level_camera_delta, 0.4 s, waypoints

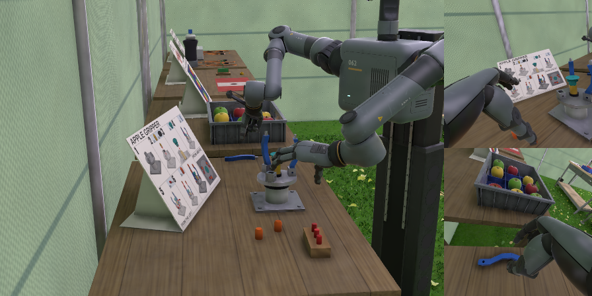R 77 560 1982, -28 96 1, 38 10 92, 24, tips 17 18 123, 26 74 125, 6 44 74, -13 41 66. L 189 470 1328, -28 79 55, 87 45 -20, 96, tips 17 13 122, 29 -106 123, 6 -107 125, -18 -107 121. Base. Camera 1510, -1 29 96, 100 2 0

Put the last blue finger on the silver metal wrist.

R500548516500484497501t500500500i501500500m500500500r500500500 L500499501500500500500t500500500 B500500500
